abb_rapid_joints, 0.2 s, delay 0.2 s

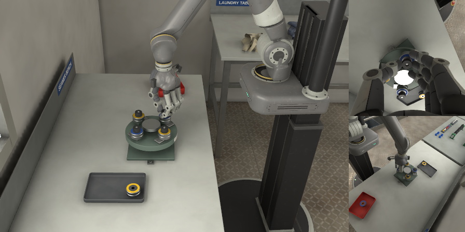R joints 3 19 15 123 -17 46 -133, 483 83 142, -2 2 -100, -72 70 3, 23, tips 0 -24 176, 30 14 177, 0 22 179, -30 15 177. Torso joints 824. Camera 547 1301 949, -7 -82 -57, -100 7 2
MoveAbsJ [3.1,19.2,14.7,123.2,-17.0,45.6,-132.9], vmax, fine, tool0;
g_MoveTo 22.6;
Set_thumb [0.0,-23.7,176.4];
Set_index [30.3,13.9,177.4];
Set_middle [0.0,22.2,179.3];
Set_ring [-30.3,14.8,177.4];
Set_torso [823.9];

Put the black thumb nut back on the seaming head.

MoveAbsJ [-5.0,17.9,5.4,124.6,-11.0,43.0,-87.8], vmax, fine, tool0;
g_MoveTo 7.9;
Set_thumb [0.0,-18.8,174.3];
Set_index [30.3,15.6,177.8];
Set_middle [0.0,13.3,176.2];
Set_ring [-30.3,16.8,177.2];
